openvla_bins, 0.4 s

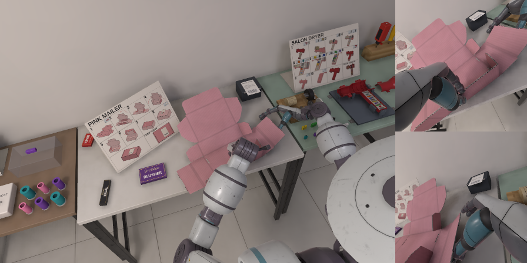R 373 -37 1446, -73 64 24, -37 -67 65, 115, tips 21 -10 153, 30 125 155, 6 125 155. L 192 149 1304, 14 70 70, 36 62 -70, 0, tips 23 -48 153, 31 -66 154, 7 -64 154. Base. Camera 2029, -11 -63 -77

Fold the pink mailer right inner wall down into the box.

72 123 125 58 121 94 245 128 128 128 128 128 128 128 128 128 128 130 131 129 128 128 0 128 128 128 128 129 128 128 127 128 128 128 128
